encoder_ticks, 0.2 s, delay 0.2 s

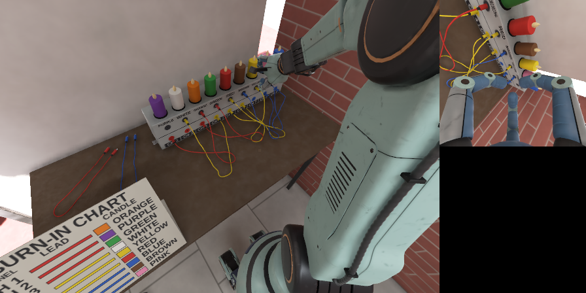R joints 34 6 115 72 20 -49, 504 -261 322, 72 -16 -68, 43 -66 61, 24, tips 0 -20 133, 17 10 133, -18 10 133. Torso joints 270. Base. Head -28 54. Camera 38 176 710, 52 -28 -81, -47 -88 0
2438,2112,3357,2871,2273,1490,24,0,-20,133,17,10,133,-18,10,133,270,0,0,2048,1731,2661

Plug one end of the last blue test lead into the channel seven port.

2300,2034,3364,2490,2321,2061,24,0,-20,133,17,10,133,-18,10,132,270,0,0,2048,1731,2660
